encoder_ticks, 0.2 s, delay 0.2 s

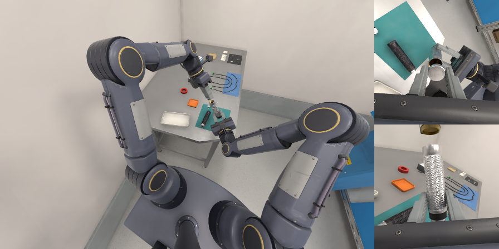R joints -16 56 11 124 -7 -72 125, 498 82 137, 82 57 -9, 54 -69 48, 29. L joints -5 25 -8 84 19 73 139, 500 150 235, 0 -57 -82, -54 -69 48, 29. Torso joints 497. Camera 36 33 678, 49 25 -83, 46 -89 0
1866,2686,2168,3459,1963,1226,3472,29,1989,2334,1953,3002,2267,2878,3632,29,497

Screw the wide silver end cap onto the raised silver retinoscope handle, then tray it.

1866,2686,2168,3459,1963,1224,3472,18,1989,2343,1954,3009,2270,2863,3626,18,497
